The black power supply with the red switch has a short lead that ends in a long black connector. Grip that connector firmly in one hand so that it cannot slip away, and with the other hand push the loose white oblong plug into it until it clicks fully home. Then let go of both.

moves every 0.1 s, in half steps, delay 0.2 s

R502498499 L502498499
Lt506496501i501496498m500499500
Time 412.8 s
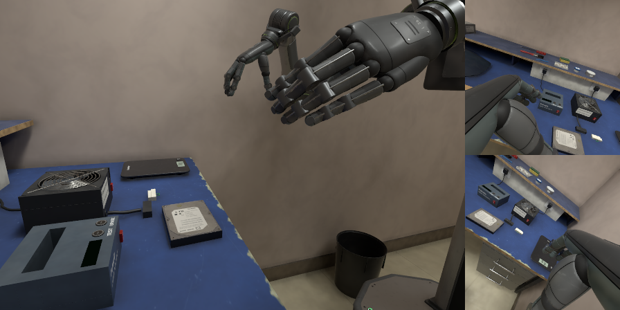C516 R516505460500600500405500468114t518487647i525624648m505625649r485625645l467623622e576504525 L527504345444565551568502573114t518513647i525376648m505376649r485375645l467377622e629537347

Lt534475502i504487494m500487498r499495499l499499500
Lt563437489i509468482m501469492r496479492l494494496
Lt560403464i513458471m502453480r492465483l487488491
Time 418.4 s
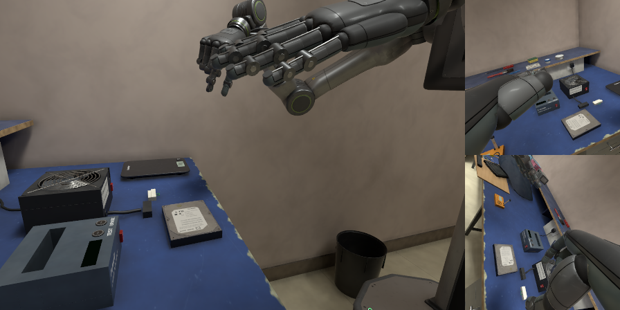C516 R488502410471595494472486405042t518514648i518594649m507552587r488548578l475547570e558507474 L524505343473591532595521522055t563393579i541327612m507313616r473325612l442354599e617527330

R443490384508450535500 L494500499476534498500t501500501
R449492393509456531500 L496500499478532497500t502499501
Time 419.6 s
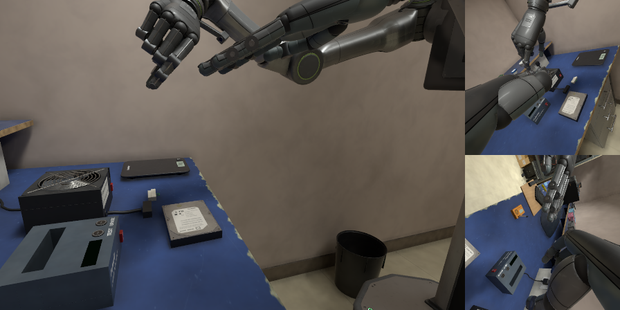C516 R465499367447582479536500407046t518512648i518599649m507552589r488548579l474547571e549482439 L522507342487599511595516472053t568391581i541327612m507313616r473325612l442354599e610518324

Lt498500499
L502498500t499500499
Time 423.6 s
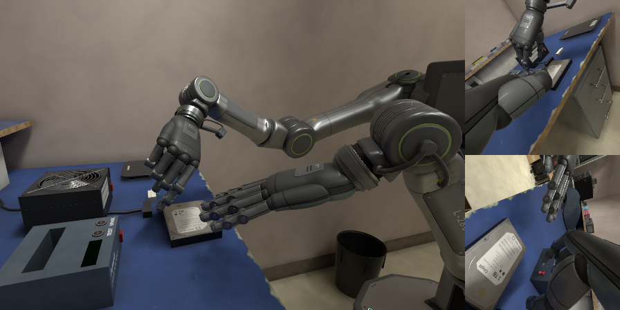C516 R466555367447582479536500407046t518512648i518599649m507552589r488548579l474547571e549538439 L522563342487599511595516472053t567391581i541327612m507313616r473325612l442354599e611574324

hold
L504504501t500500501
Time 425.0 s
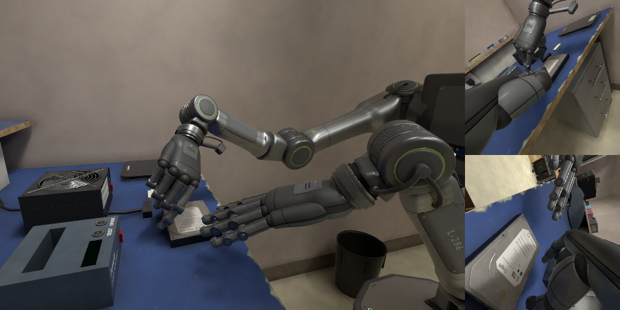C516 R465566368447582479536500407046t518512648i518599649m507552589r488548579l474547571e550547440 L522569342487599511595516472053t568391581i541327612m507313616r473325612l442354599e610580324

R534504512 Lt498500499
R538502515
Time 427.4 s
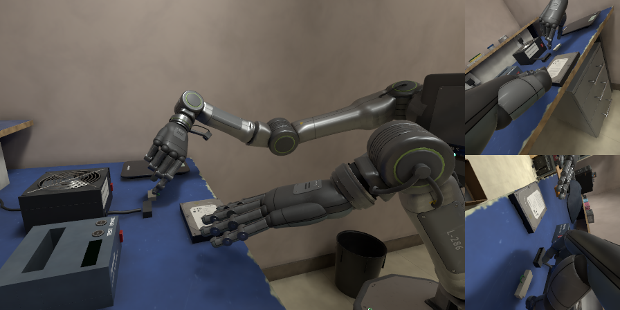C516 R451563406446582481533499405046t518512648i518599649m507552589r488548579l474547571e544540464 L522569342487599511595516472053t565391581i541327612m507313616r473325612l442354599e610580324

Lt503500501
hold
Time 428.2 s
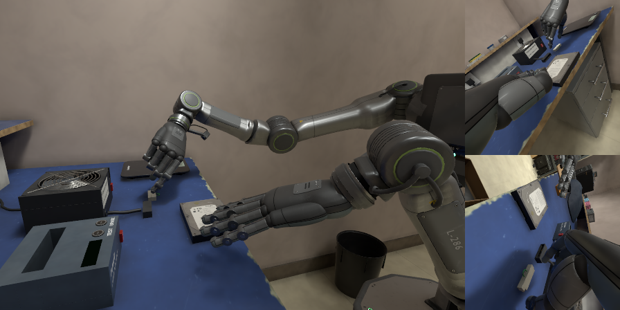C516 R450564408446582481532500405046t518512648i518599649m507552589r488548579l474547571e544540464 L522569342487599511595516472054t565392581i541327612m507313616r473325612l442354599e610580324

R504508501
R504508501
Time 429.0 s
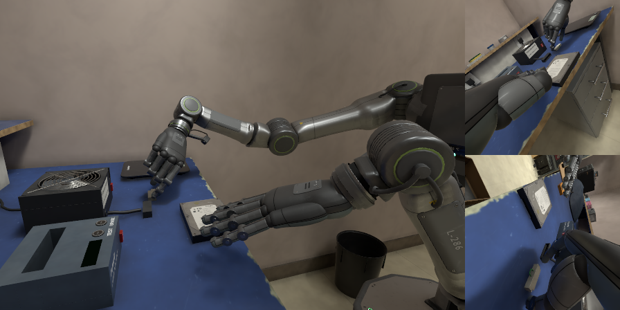C516 R450568408446582481532500405046t518512648i518599649m507552589r488548579l474547571e545542465 L522569342487599511595516472053t566391581i541327612m507313616r473325612l442354599e610580324

R502506499
R502504499 Lt499500500
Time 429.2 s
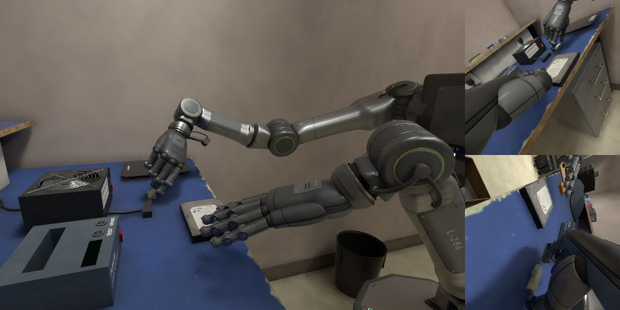C516 R450569408446582481532500405046t518512648i518599649m507552589r488548579l474547571e545543464 L522569342487599511595516472053t566391581i541327612m507313616r473325612l442354599e610580324

R504504499
R504504501
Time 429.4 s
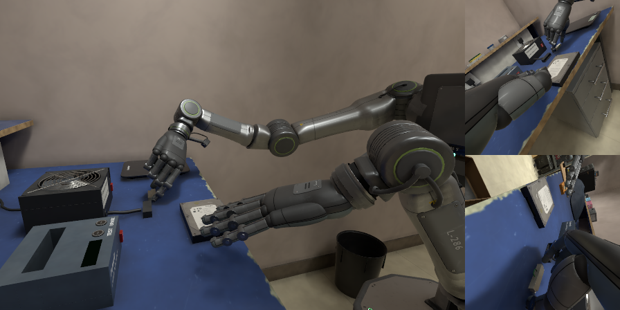C516 R450570408446582481532500405046t518512648i518599649m507552589r488548579l474547571e545543464 L522569342487599511595516472053t567391582i541327612m507313616r473325612l442354599e610580324

R504504499
R504502499 Lt502500500
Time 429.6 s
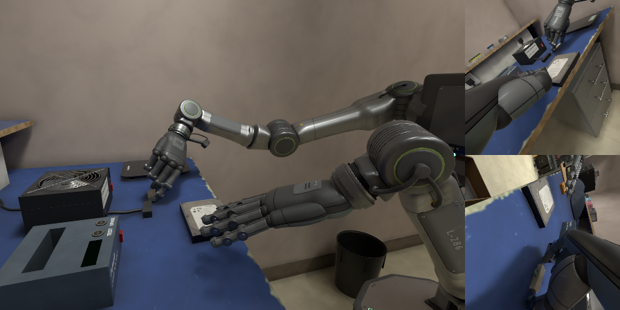C516 R450571408446582481532500405046t518512648i518599649m507552589r488548579l474547571e545543464 L522569342487599511595516472053t566391581i541327612m507313616r473325612l442354599e610580324

R502504499 Lt503500501
R502498499
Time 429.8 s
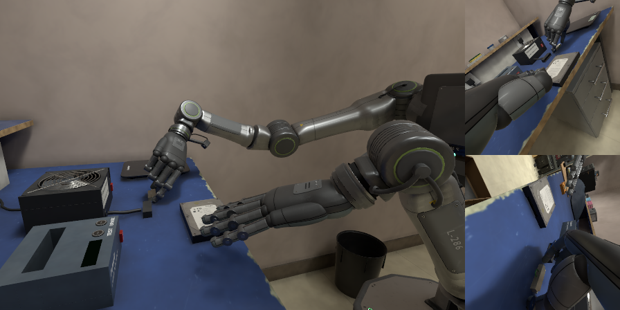C516 R450571408445582481532500405046t518512648i518599649m507552589r488548579l474547571e545543464 L522569342487599511595516472053t565391581i541327612m507313616r473325612l442354599e610580324

Lt498500500
hold
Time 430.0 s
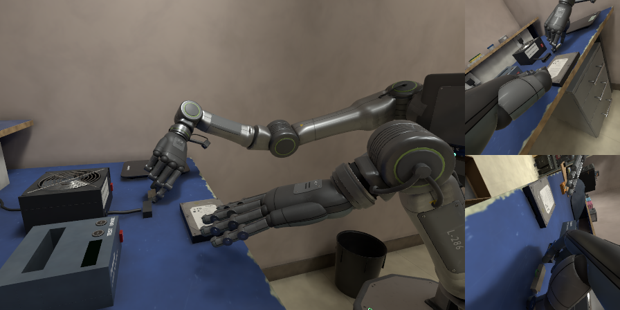C516 R450571408445582481532500405046t517512648i518599649m507552589r488548579l474547571e545543464 L522569342487599511595516472053t568391582i541327612m507313616r473325612l442354599e610580324

hold
Lt500500499
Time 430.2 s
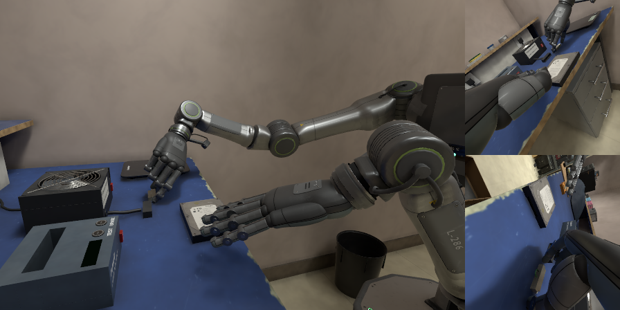C516 R450571408446582481532500405046t517512648i518599649m507552589r488548579l474547571e545543464 L522569342487599511595516472053t566391581i541327612m507313616r473325612l442354599e610580324

Ri500500501
Rt501502500i500498500 Lt500501500
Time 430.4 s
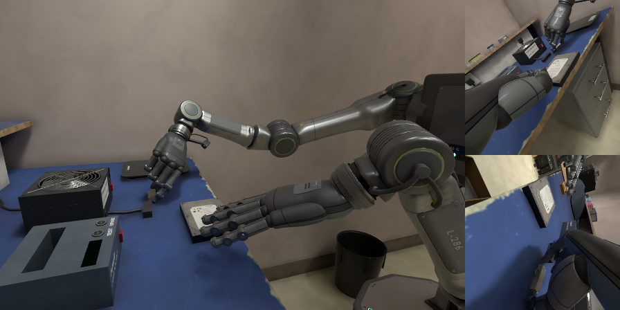C516 R450571408446582481532500405046t517512648i518599649m507552589r488548579l474547571e545543464 L522569342487599511595516472053t565391581i541327612m507313616r473325612l442354599e610580324

Rt501505500i500495500 Lt499500500
Rt500505500i500496500
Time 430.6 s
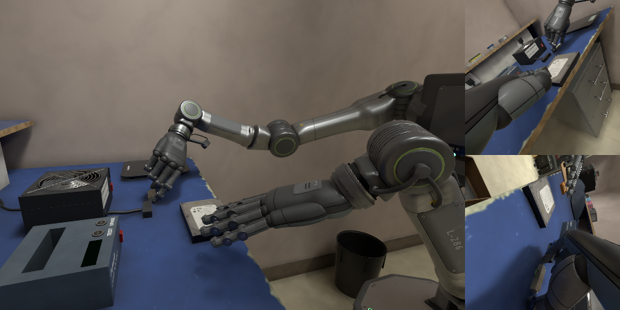C516 R450571408446582481532500405046t518512648i518599649m507552589r488548579l474547571e545543464 L522569342487599511595516472053t566391580i541327612m507313616r473325612l442354599e610580324

R504498499500502500500t500505500i500495500
Rt500505500i500495500
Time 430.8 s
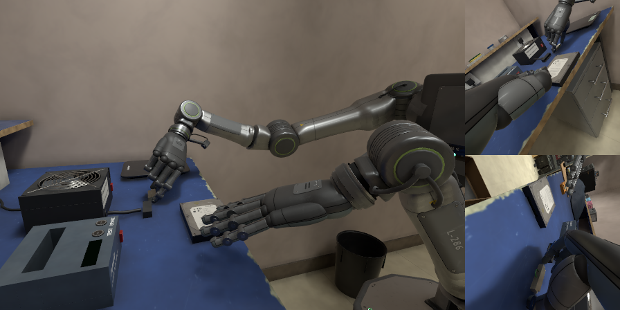C516 R450571408446582481532500405043t518513648i518597649m507552589r488548579l474547571e545543464 L522569342487599511595516472054t565392581i541327612m507313616r473325612l442354599e610580324

Rt500504500i500495500
Rt501504500i500495500 Lt501500500
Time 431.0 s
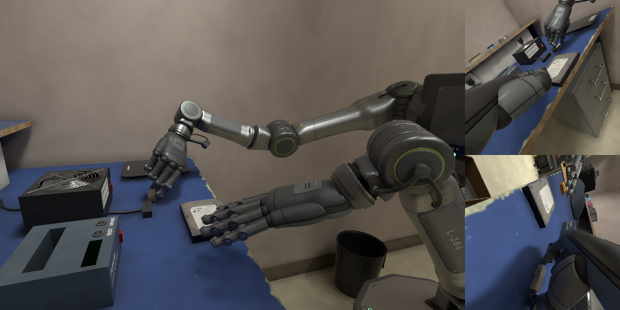C516 R450571408446582482532500405039t517517648i518594649m507552589r488548579l474547571e545544464 L522569342487599511595516472053t565391581i541327612m507313616r473325612l442354599e610580324

Rt501504500i500495500 Lt502500500
Rt501504500i500494500 Lt503500501
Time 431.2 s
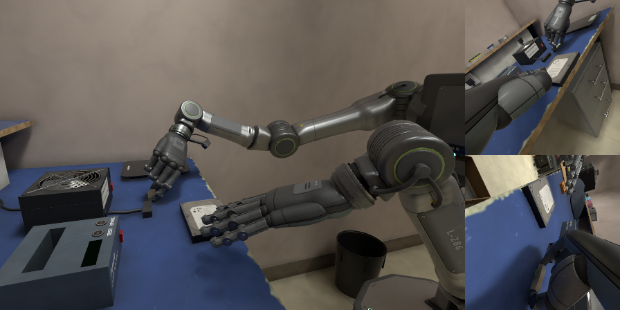C516 R450571408445582482532500405035t517519648i518591649m507552589r488548579l474547571e545544465 L522569342487599511595516472053t565391581i541327612m507313616r473325612l442354599e610580324

Rt501504500i500494500 Lt503500501
Rt501506499i501493499m500500499
Rt502521496i503479495m500500496r500500497l501500497 Lt498500500
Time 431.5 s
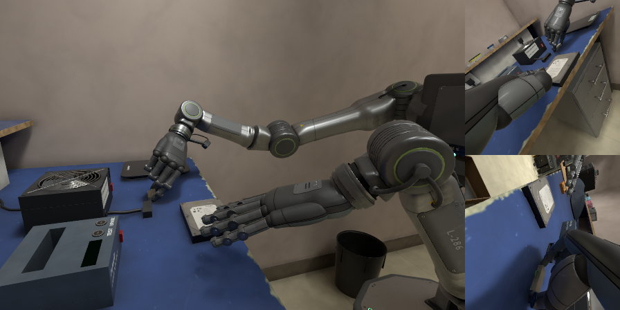C516 R450571408445582482532500405033t517520648i517590650m507552589r488548579l474547571e545544465 L522569342487599511595516472053t567391581i541327612m507313616r473325612l442354599e610580324

R504496499t503534491i504467490r500500496
R514490495t504537489i505464488m500500496
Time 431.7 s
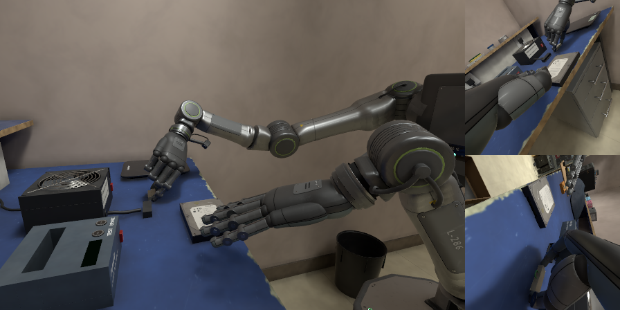C516 R450571408445582482532500405032t517521648i518589649m507552588r488548579l474547571e545544465 L522569342487599511595516472053t568391582i541327612m507313616r473325612l442354599e610580324

R525484489500498500500t504538489i505463488m500500496r500500496l501501497
R536480471m500500496l501501497 Lt499500499
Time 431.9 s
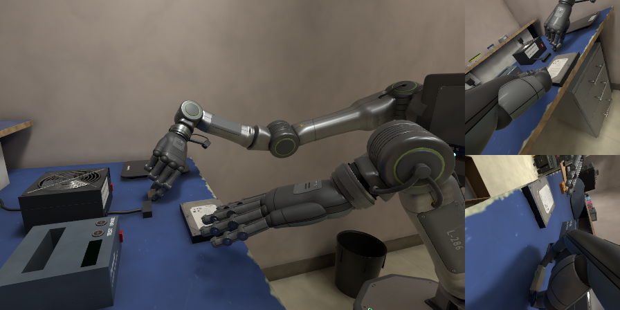C516 R450571408446582482532500405030t517522648i518587649m507552585r488548576l475547569e545544465 L522569342487599511595516472053t566391581i541327612m507313616r473325612l442354599e610580324

R540482454500498500500m500500496r500500497
R538488437t503538489m500500496r500501497l500500497
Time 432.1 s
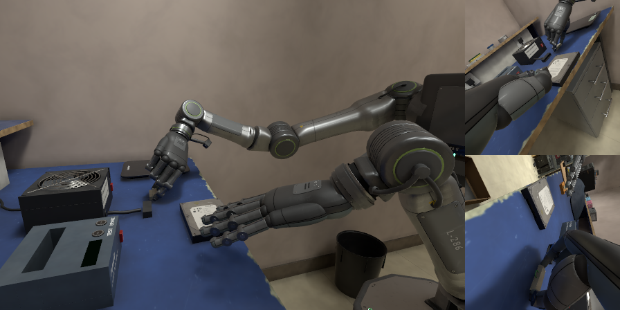C516 R453569407446582482532500405030t518522648i517587649m507552583r488548574l475547567e546546465 L522569342487599511595516472053t566391581i541327612m507313616r473325612l442354599e610580324

R533494432
R528500435m500500497r500501497l500500497
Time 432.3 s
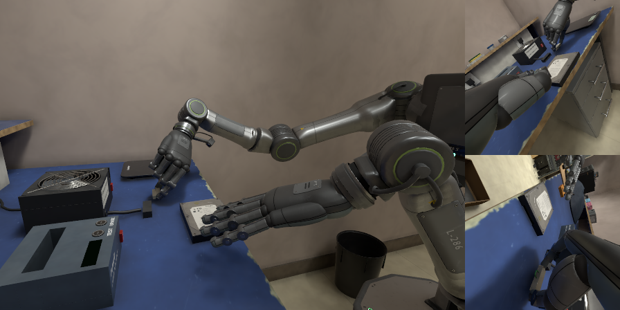C516 R455569404446582481533500405030t518522648i517587649m507552581r488548573l475548565e547548464 L522569342487599511595516472053t565391581i541327612m507313616r473325612l442354599e610580324

R522504443m500501497r500501497l500501498
R516508457
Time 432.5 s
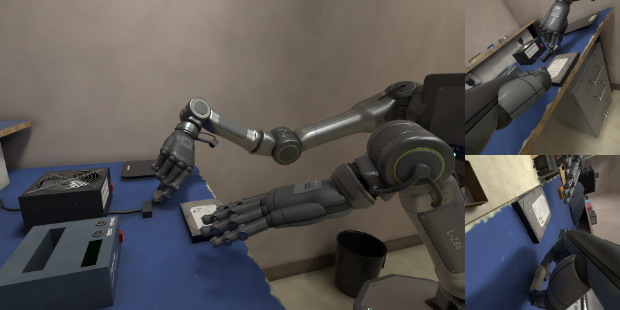C516 R458568397446582481533500405030t518522648i517587649m507552578r489548570l475548563e548550459 L522569342487599511595516472053t565391580i541327612m507313616r473325612l442354599e610580324

R511510470 Lt501500500
R506508483t502538489m500501499r499501498l500501499 Lt502500501
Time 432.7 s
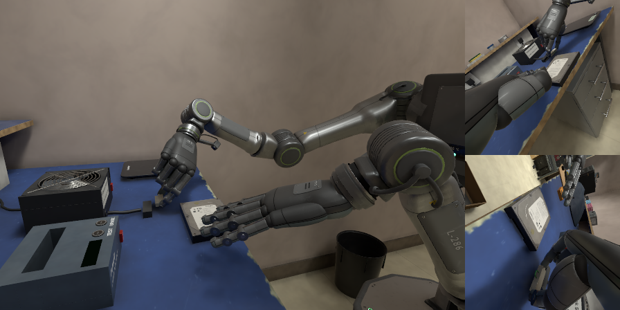C516 R460569393446582481533500405030t518522648i517587649m507552577r489549569l475548562e548551458 L522569342487599511595516472053t565391580i541327612m507313616r473325612l442354599e610580324

R504504493 Lt503500501
hold
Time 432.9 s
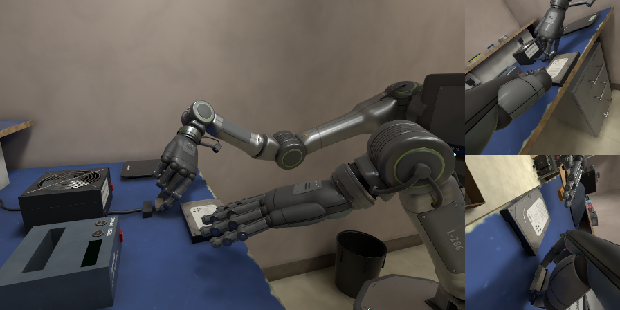C516 R461570389446582481533500405030t518522648i517587649m507553575r489549568l474549562e549552455 L522569342487599511595516472053t565391580i541327612m507313616r473325612l442354599e610580324

Rr500502499 Lt499500500
hold
